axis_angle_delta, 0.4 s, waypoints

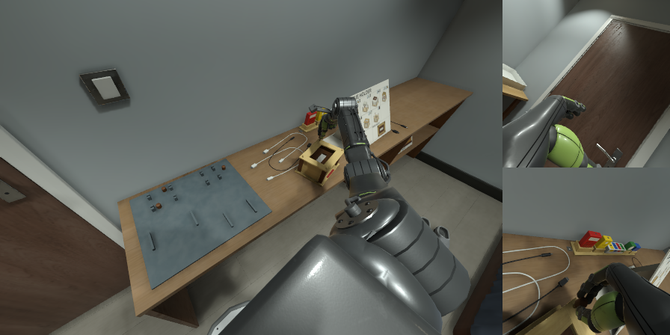R 408 -768 137, 1 0 -100, 62 -78 0, 9, tips 16 35 124, 25 60 126, 7 59 125, -10 43 56, -22 42 51. L 254 436 388, 90 -44 0, -42 -85 -33, 96, tips 15 12 123, 21 -106 124, 4 -106 125, -13 -107 122, -28 -104 102. Base. Head -40 45. Camera 81 -54 634, 54 -45 -71, -64 -77 0

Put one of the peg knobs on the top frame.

right position: 0.0 0.1 -0.9; rotation: 0.98 -0.18 0.07 0.1; gripper: 0.0; thumb: 0.2 1.5 -0.5; index: -0.2 -1.0 -0.3; middle: -0.1 -0.6 -0.3; ring: 0.0 -0.1 0.0; little: 0.0 0.0 0.0
left position: 0.0 0.0 0.0; rotation: -0.90 0.42 0.08 0.1
base: 0.0 0.0 0.0
head: 0.1 0.0
